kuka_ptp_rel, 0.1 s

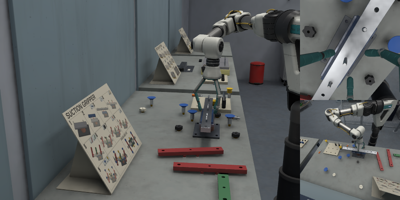R joints 80 97 -98 137 -103 77 66, 245 -341 112, 1 0 -100, -91 41 -1, 74, tips 0 -44 199, 37 22 199, -37 22 199. Torso joints 455. Base. Camera 907 1117 603, -24 -93 -27, -97 25 0

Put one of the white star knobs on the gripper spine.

PTP_REL {A1 0.33, A2 -1.97, A3 1.28, A4 -2.92, A5 1.43, A6 0.84, A7 -6.87}
GRIP(73.9)
